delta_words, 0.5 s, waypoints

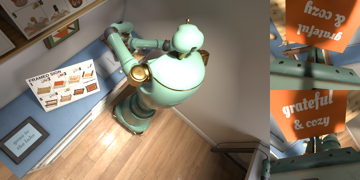R 218 1120 748, 0 100 1, 93 0 37, 6. L 168 1119 886, 1 100 0, -93 0 -37, 7. Base. Camera 1986, 23 90 37, 97 -24 0

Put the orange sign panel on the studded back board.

R left 1 up 1 away 4 tipaway 1 open 2 L right 2 down 1 near 4 tipnear 1 open 2 B497502483
